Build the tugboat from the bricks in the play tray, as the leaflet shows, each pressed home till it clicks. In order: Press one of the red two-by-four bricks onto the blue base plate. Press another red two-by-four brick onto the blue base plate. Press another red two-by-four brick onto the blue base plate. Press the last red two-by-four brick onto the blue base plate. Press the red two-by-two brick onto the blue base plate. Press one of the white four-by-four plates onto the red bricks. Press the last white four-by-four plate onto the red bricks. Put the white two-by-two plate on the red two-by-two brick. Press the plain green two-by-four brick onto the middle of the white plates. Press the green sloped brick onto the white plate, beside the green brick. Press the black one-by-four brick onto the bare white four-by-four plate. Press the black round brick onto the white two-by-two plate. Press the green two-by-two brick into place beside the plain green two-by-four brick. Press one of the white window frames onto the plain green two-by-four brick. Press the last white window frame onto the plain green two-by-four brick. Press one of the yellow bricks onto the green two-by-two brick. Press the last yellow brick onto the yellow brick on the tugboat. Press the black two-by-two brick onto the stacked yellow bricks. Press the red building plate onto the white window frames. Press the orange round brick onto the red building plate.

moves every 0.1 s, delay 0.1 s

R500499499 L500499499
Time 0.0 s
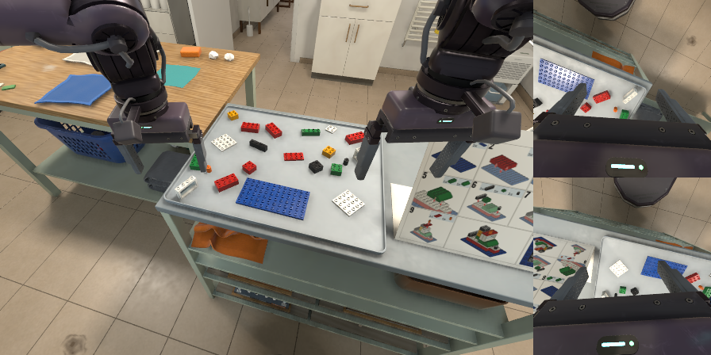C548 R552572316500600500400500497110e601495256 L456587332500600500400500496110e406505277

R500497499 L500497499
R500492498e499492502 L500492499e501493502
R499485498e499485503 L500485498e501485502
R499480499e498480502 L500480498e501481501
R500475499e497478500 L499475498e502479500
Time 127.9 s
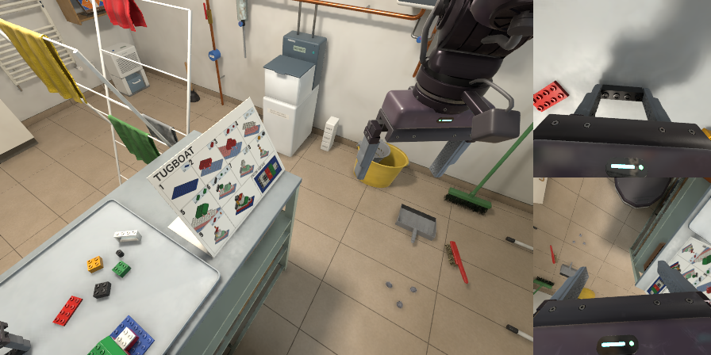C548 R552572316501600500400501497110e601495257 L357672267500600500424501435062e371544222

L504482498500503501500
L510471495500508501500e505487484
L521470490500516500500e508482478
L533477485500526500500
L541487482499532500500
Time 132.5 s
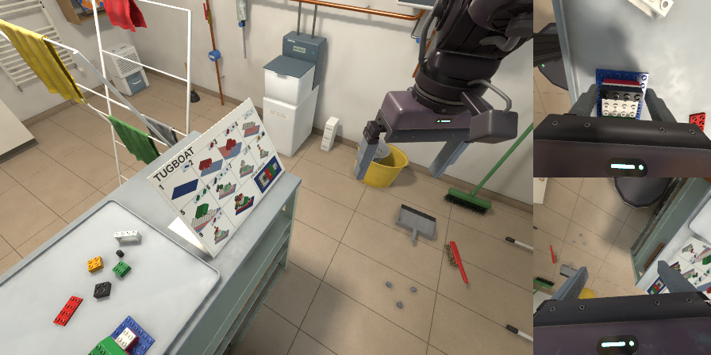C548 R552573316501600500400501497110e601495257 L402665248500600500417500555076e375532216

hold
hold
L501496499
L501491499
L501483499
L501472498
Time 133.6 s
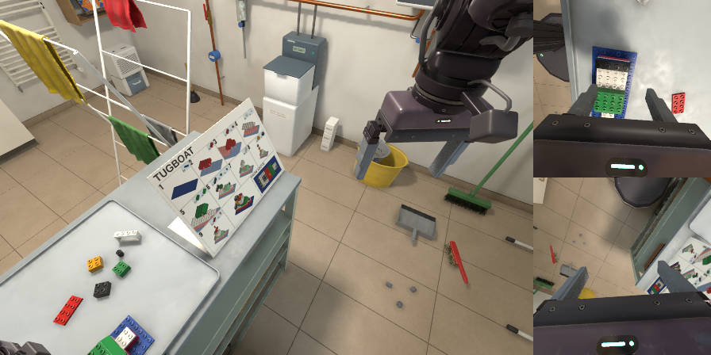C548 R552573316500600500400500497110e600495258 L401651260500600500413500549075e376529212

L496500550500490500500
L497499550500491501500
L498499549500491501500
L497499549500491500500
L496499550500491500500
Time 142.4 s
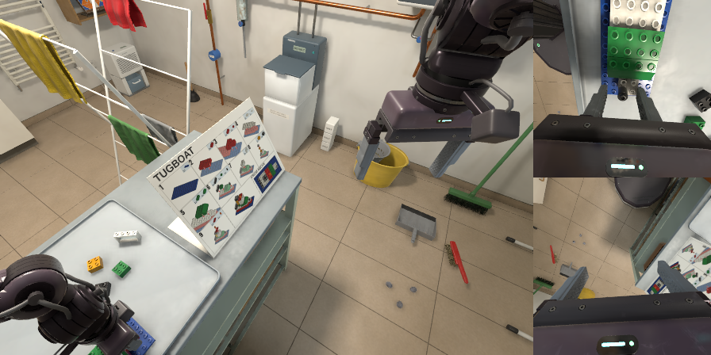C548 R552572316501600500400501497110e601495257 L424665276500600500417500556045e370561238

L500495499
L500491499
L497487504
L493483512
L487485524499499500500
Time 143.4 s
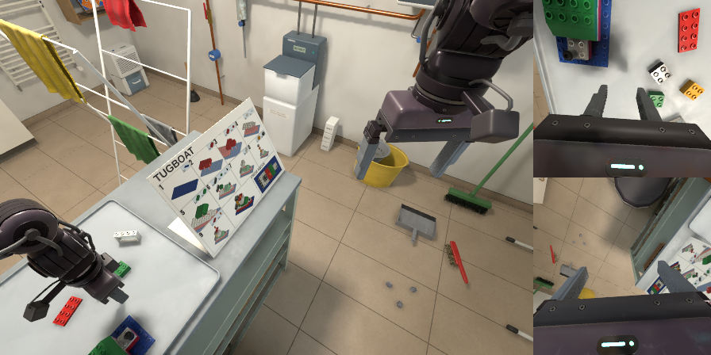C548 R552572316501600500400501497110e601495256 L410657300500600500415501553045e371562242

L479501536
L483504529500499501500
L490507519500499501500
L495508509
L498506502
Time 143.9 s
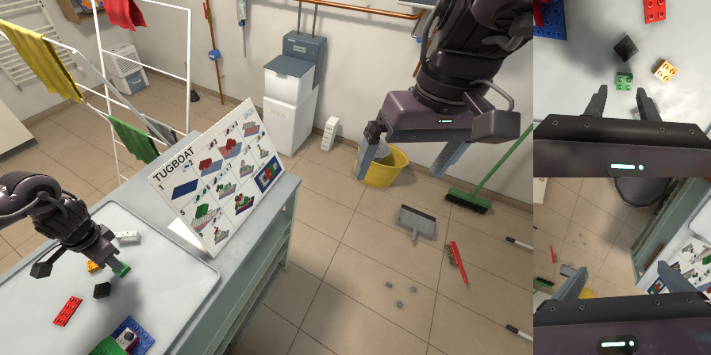C548 R552572316501600500400501497110e601495256 L401660316500600499414501551045e374568252

hold
hold
hold
hold
L501503500
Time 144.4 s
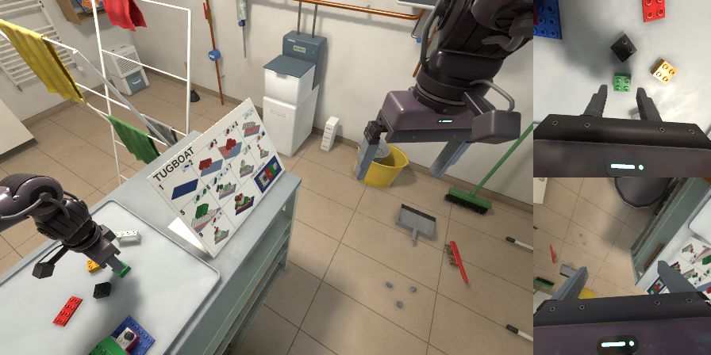C548 R552572316501600500400501497110e601495256 L400661317500600500414500551045e374568253

L501508500500499500500
L502514499
L501518499
L501517499
L501514499
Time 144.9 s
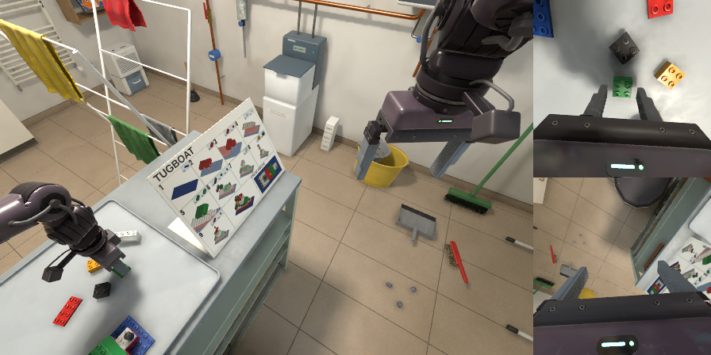C548 R552572316501600500400501497110e601495256 L401668317500600500413500550045e375571254

L501509498
L501505499501499500500
hold
hold
hold
L500499499500500500460
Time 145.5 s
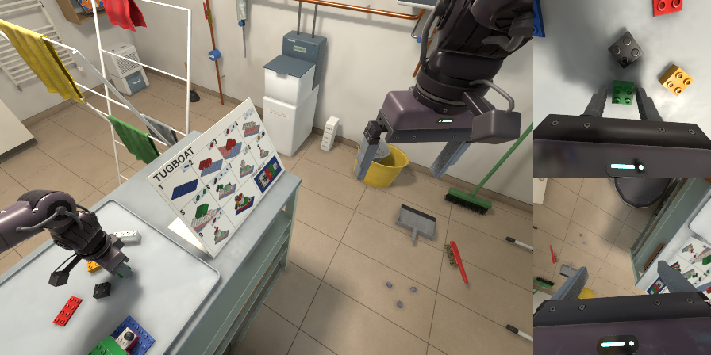C548 R552572316501600500400501497110e601495256 L401672317500600500413500549045e376573254

L500499499500500500460
L501499499500500500460
hold
hold
L501499499500500500466
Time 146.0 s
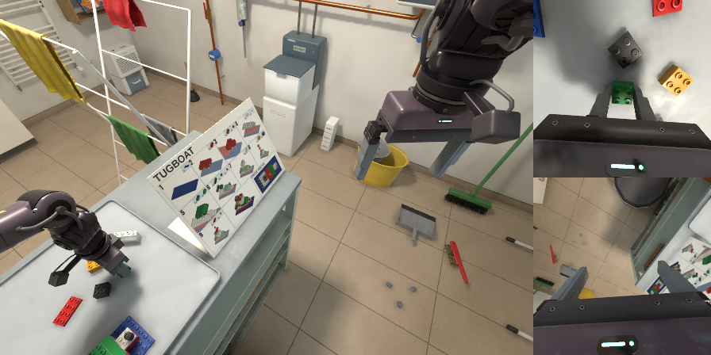C548 R552572316501600500400501497110e601495256 L401672317500600500413500549031e376573254

hold
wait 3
L501496499
L501491499
L501483497
L501472493
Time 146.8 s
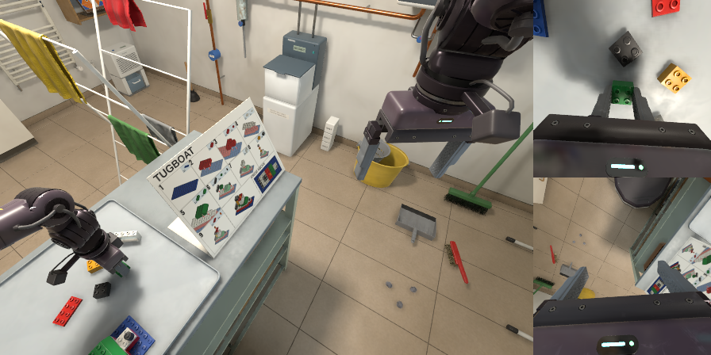C548 R552572316501600500400501497110e601495256 L401670317500600500413500549030e375572254

L502467483500501501500
L504469469
L506478458500501500500
L506489451500502499500
L506496449500502499500
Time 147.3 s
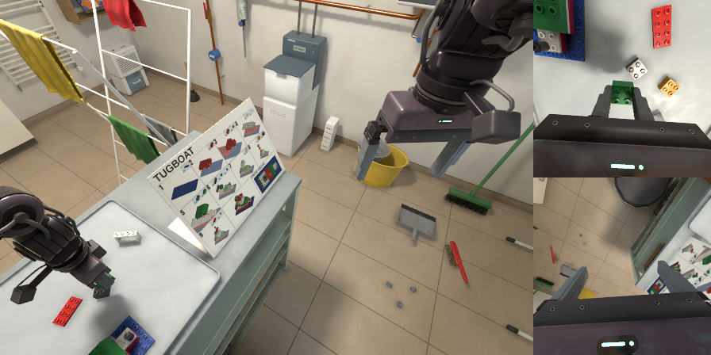C548 R552572316501600500400501497110e601495256 L402656302499600501414499551030e371562243

L507498450500502500500
L507499450
L507500450500502500500
L507500450e506473472
L506499453500501499500
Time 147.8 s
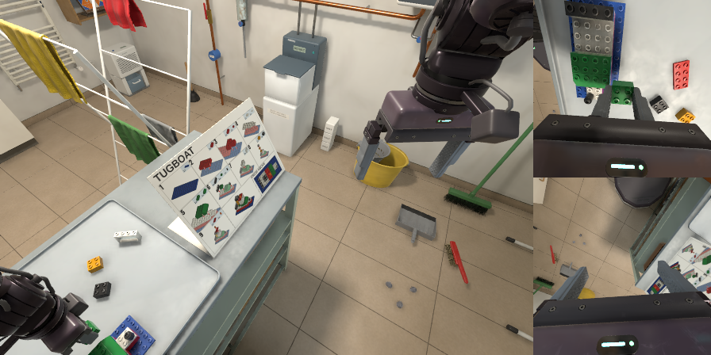C548 R552572316501600500400501497110e601495257 L406655274499600500416499554030e370545225

L505500459500501499500
L504502466
L503504477500501500500
L502506488
L501505495
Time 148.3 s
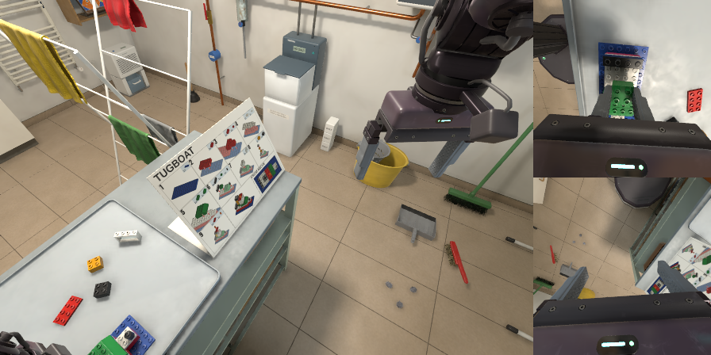C548 R552572316501600500400501497110e601495257 L407657256500600501417500555030e374533216

hold
hold
L501499498
hold
L501503499
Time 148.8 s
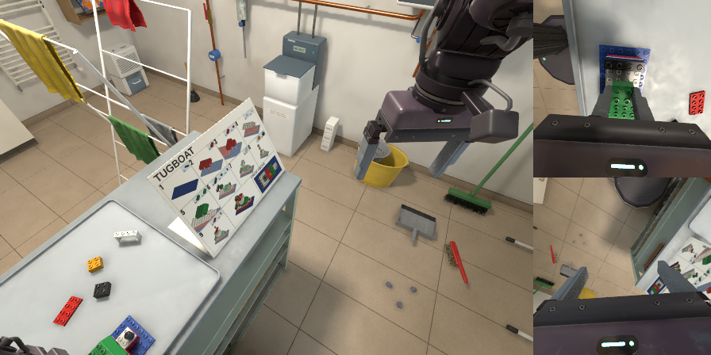C548 R552572316501600500400501497110e601495257 L408658255500600501417500555030e374533216

L500508499
L500511499
L501511499
L501508499
L501506500
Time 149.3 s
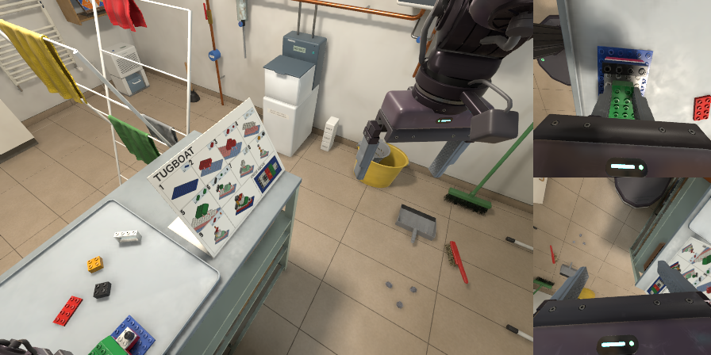C548 R552572316501600500400501497110e601495257 L408663255500600500417500555030e373536218

L503503499
L506501500
L504501501
L498501503
L497501502
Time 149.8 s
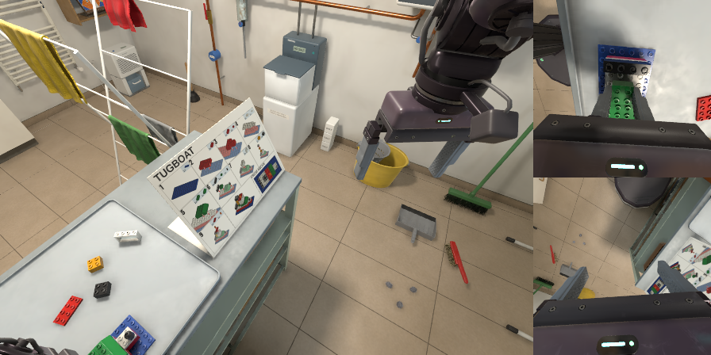C548 R552573316501600500400501497110e601495257 L408664256500600500417500555030e372538220

L501502498
L504505496
L502509498
L501510498499501499500
hold
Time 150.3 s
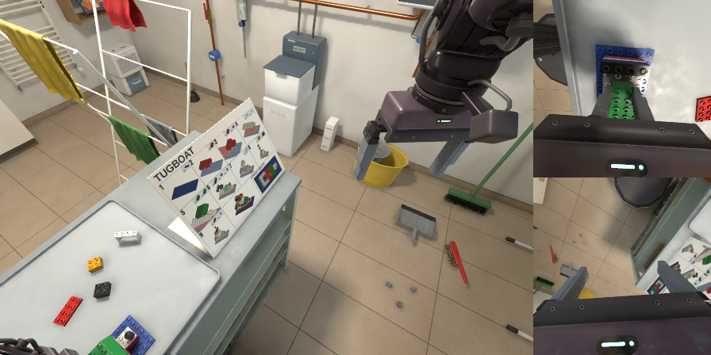C548 R552573316501600500400501497110e601495257 L408665256500600501417499555031e372538220

L501506498
L501502498
L501501498
L501500498
hold
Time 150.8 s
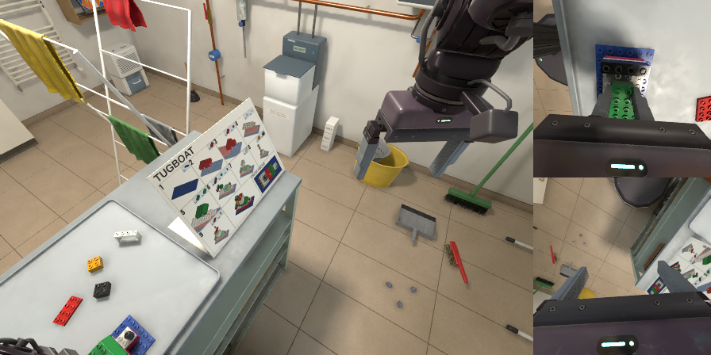C548 R552572316501600500400501497110e601495257 L408665256500600501417499556030e372538220

hold
hold
L501500498499500500540
L501500498499500500540
L501500498500500500540
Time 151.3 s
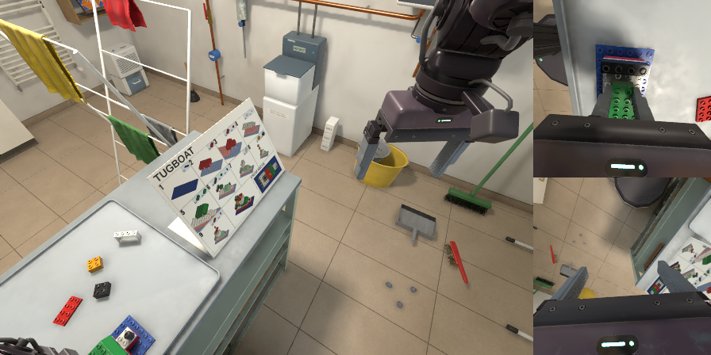C548 R552572316501600500400501497110e601495257 L408665256500600500417499555030e372538220

L501500498500500500540
L501500499500500500540
L501500500500500500529
hold
hold
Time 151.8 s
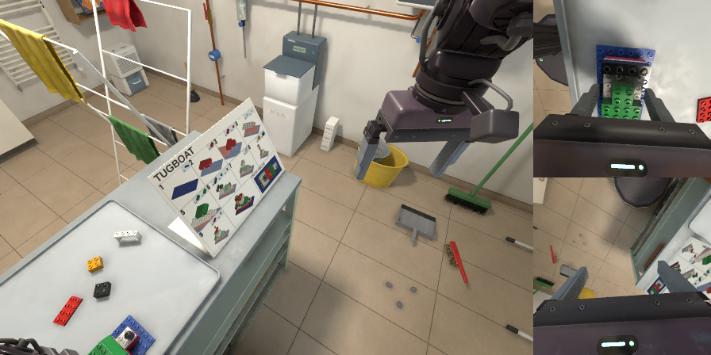C548 R552572316501600500400501497110e601495257 L408665256500600500417500555071e372538221

hold
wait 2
L501498499
L500495499
L500491499500501500500
L495487499500506500500
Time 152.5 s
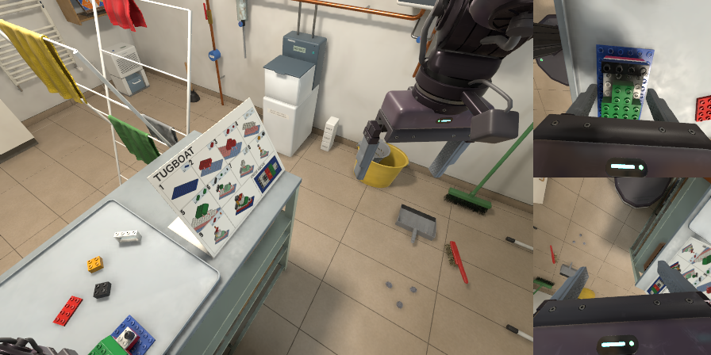C548 R552572316501600500400501497110e601495257 L408663256500600500417500556078e372538220

L486483500500514500500
L477484501500521500500
L472491502500526500500e506489489
L473497502500526500500
L477500502500522500500
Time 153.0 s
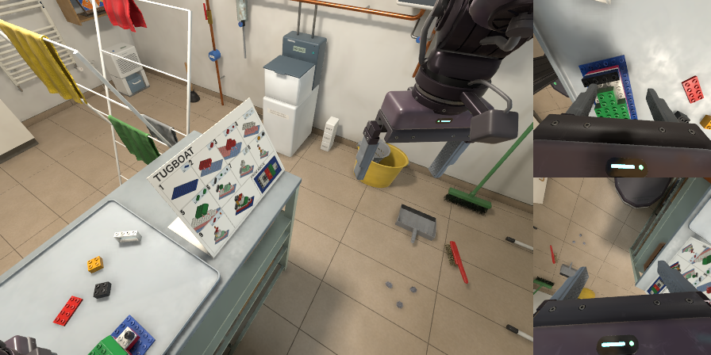C548 R552573316500600500400500497110e601495257 L396657257500600500442500581078e375530214

L483500501500516500500
L490499500500510500500
L496499499500505500500
L499499499
hold
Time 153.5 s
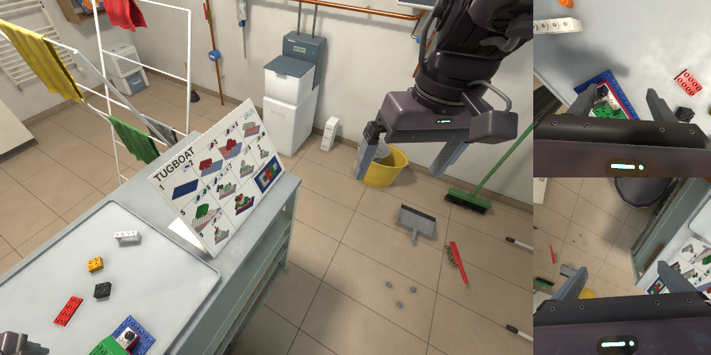C548 R552573316501600500400501497110e601495257 L390657258501600500461500592078e376528214

hold
hold
B497501505
B490503519
B481506537
B475507548
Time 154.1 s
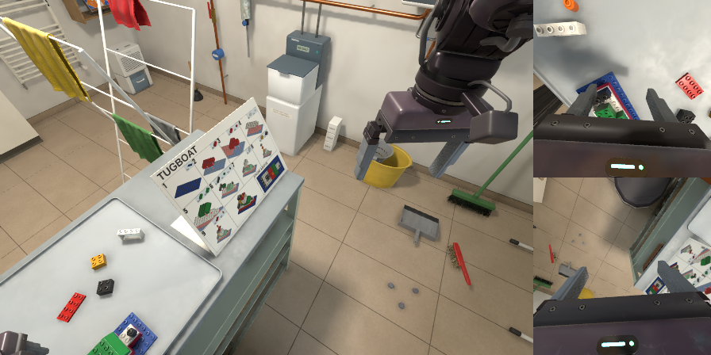C549 R552573316500600500400500497110e600495255 L389657257500600499461501592078e376528212

L498500495501500500500 B474508549
L499500497 B479507540
B488504523
hold
hold
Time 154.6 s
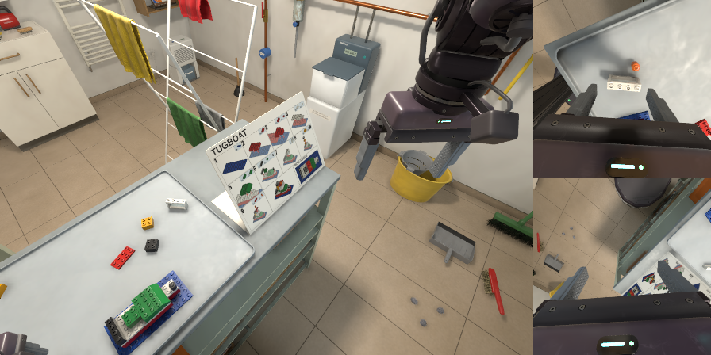C548 R553572317501600501400501496110e603495260 L390658259501600501461499592078e378528217

hold
hold
hold
hold
hold
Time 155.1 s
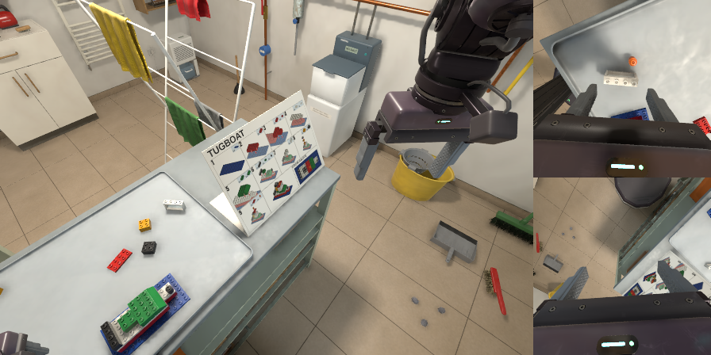C548 R552573316500600500400500497110e600495256 L389657257500600500461500592078e376528213

hold
hold
hold
hold
hold
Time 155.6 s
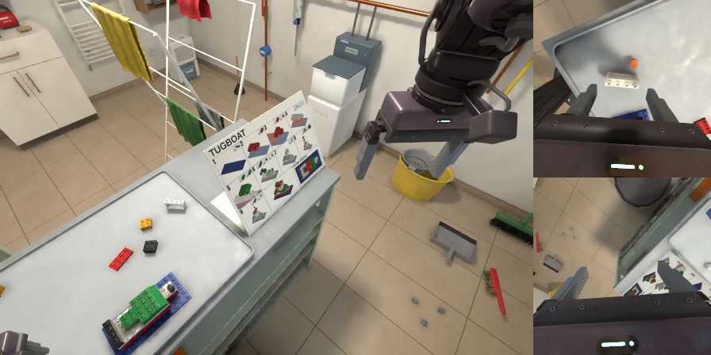C548 R552573316501600500400500497110e601495257 L390657258500600500461500592078e376528213

hold
hold
hold
L501504499500501500500
L501509499
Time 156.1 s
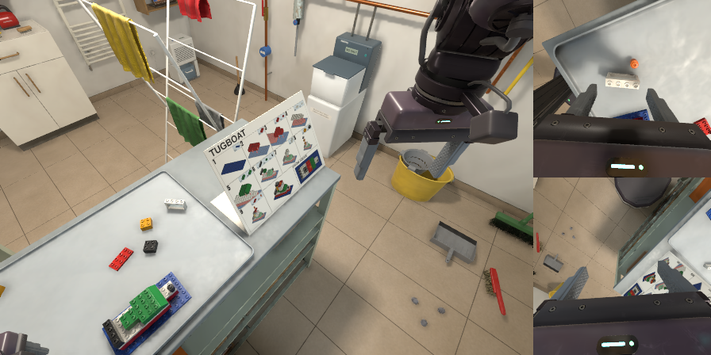C548 R552573316501600500400501497110e601495257 L390657258500600500461500592078e376528214

L501517499500501500500
L501522499500502500500
L501522499
L500518500
L501512499
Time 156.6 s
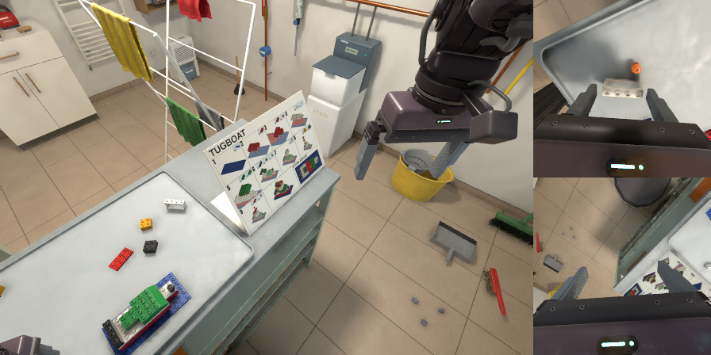C548 R552573316501600500400501497110e601495257 L390667258500600500464500593078e373535219

L501506498
L501502499
hold
hold
hold
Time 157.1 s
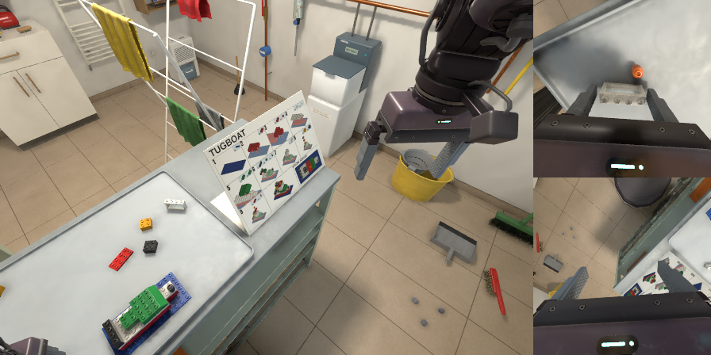C548 R552573316501600500400501497110e601495257 L390671258500600500464500593078e372538221

L501499499500500501460
L501499499500500501460
L501499499500500500460
hold
hold
L501499499500500500460
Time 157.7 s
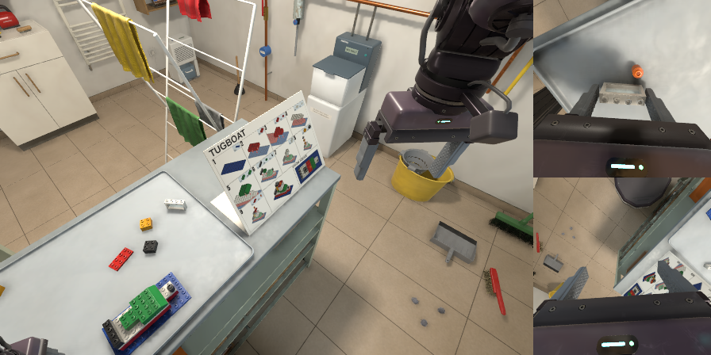C548 R552573316501600500400501497110e601495257 L390671258500600500464500593064e372538221

L501499499500500500490
L501499499500500500490
L501499499500500500490
hold
L500496499
L501492499
L502484500501499500500
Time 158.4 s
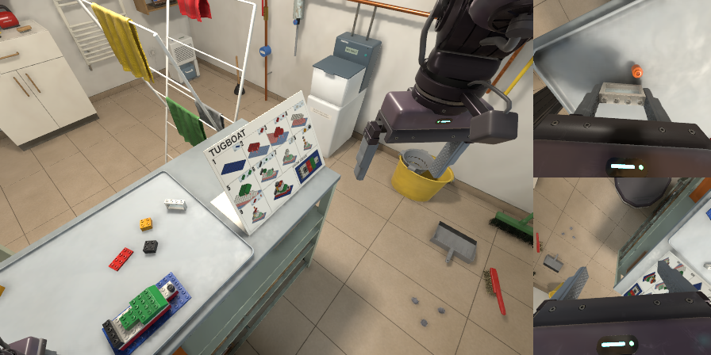C548 R552573316501600500400501497110e601495257 L390670258500600500464500593063e372537221

L504474502
L511467507500497500500
L520466515499493500500
L528473523499491500500
L534485529500489500500
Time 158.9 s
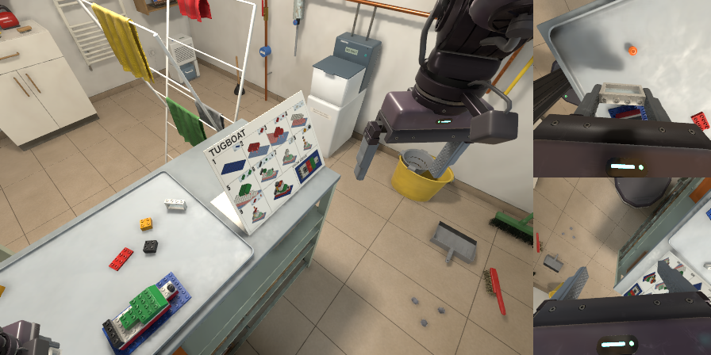C548 R552573316501600500400501497110e601495257 L396655263500600500456500590063e375531216

L537494532500488500500
L537498532500487500500
L536499530500488500500
L534500528500489501500
L530501525500490501500
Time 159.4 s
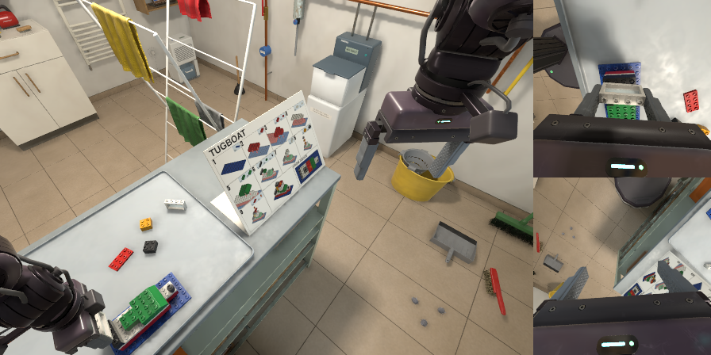C548 R552573316501600500400501497110e601495257 L416652280500600500437500578063e370549229

L525502520500492500500
L517503513501494500500
L509505506
L504505501500499500500
hold
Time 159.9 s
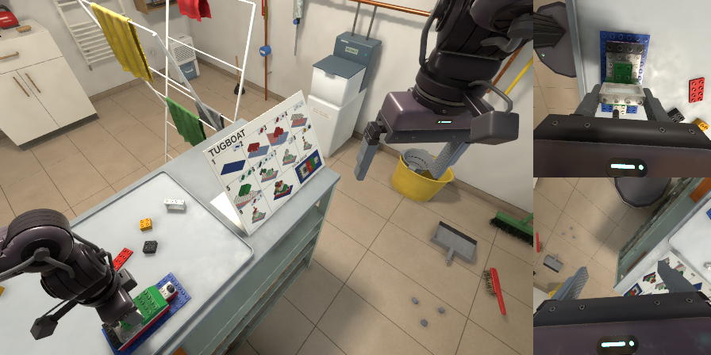C548 R552573316501600500400501497110e601495256 L425654288500600500429500570063e371564243

hold
hold
L502503500
L502507501
L501508500
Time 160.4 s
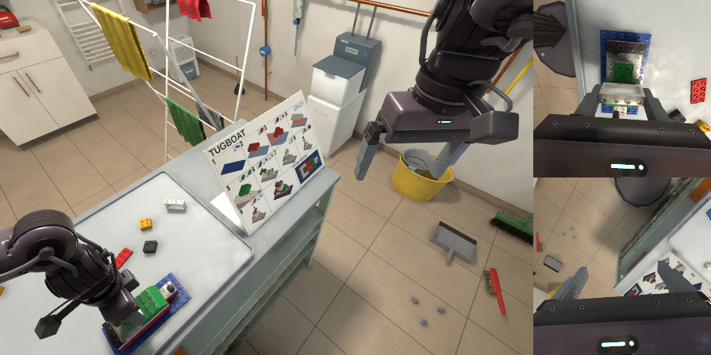C548 R552573316501600500400501497110e601495257 L426656289500600500428500570063e371565244

L500506500
L502502501
L503500502
L500500501
L497500498
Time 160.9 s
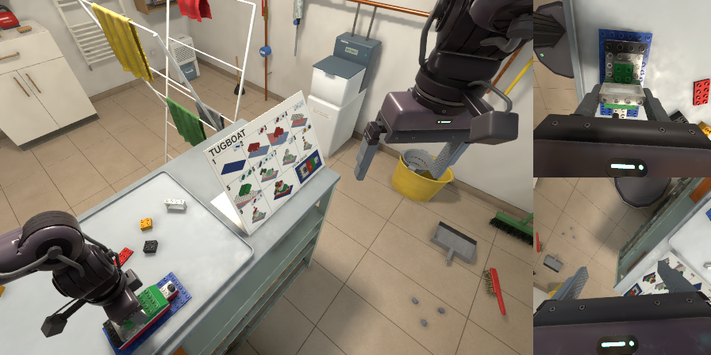C548 R552573316501600500400501497110e601495257 L426658290499600499429500570063e372567246

L500500497
L504500496
L503501500
L500502503500500499500
L500506501
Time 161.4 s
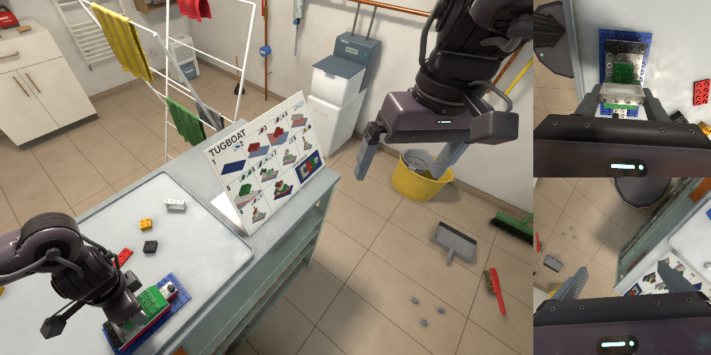C548 R552573316501600500400501497110e601495257 L426658289500600499428500570063e372567245

L500510499
hold
hold
L501504499
L500501499
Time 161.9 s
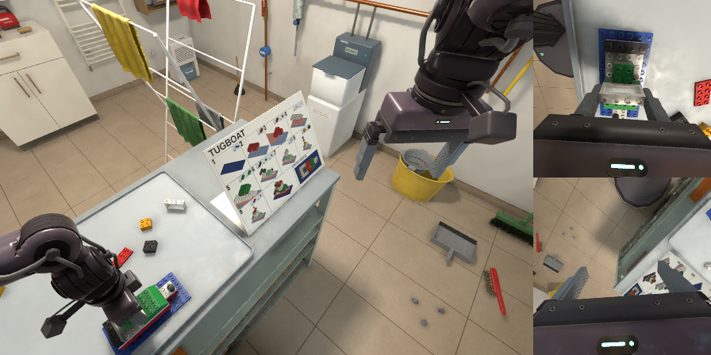C548 R552573316500600500400500497110e600495258 L425658290500600500428500570063e371567245

hold
L501500499
hold
hold
L501500499500500500515
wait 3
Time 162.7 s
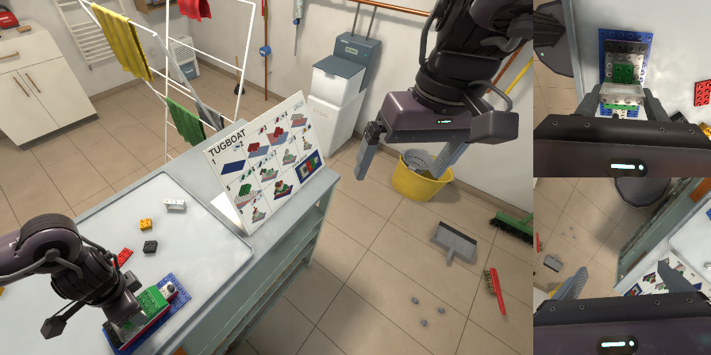C548 R552573316501600500400501497110e601495257 L426658289500600500428500570063e372567245

hold
L500500499
hold
L500499499
L501497499
L501493499
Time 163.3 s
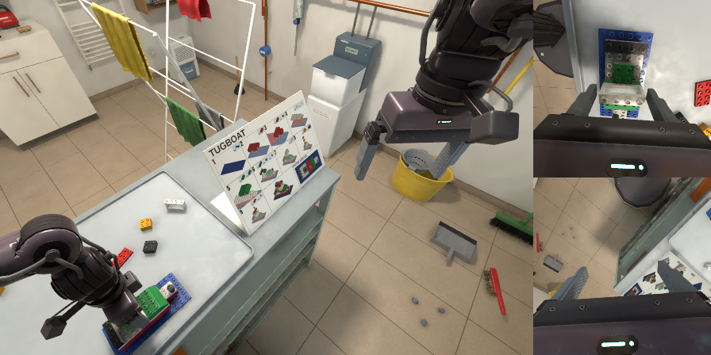C548 R552573316501600500400501497110e601495257 L426658289500600500428500570078e372567244

L500488499
L500477499
L500469502501499501500
L501478517500496500500e503501514
L501492534500492500500e506504528
